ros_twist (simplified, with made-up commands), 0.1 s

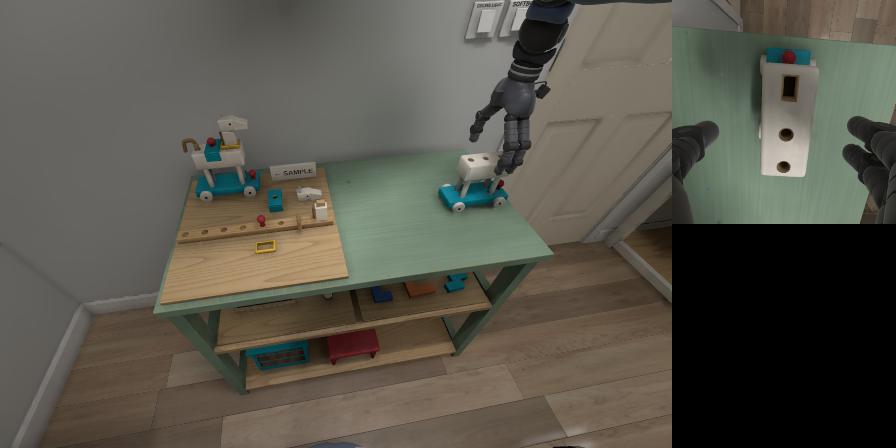R 781 -415 170, -1 1 -100, -99 -16 1, 125, tips 0 -76 177, 15 71 178, -15 72 178. Camera 135 -9 589, 68 -1 -73, -2 -100 -1

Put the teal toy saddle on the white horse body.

twist: {linear: {x: -0.003, y: 0.235, z: 0.006}, angular: {x: 0.00, y: 0.00, z: 0.00}}
gripper: {position: 0.111}
thumb: {thumb_x: 0.000, thumb_y: 0.026, thumb_z: 0.001}
index: {index_x: 0.000, index_y: -0.042, index_z: 0.000}
middle: {middle_x: 0.000, middle_y: -0.041, middle_z: 0.000}
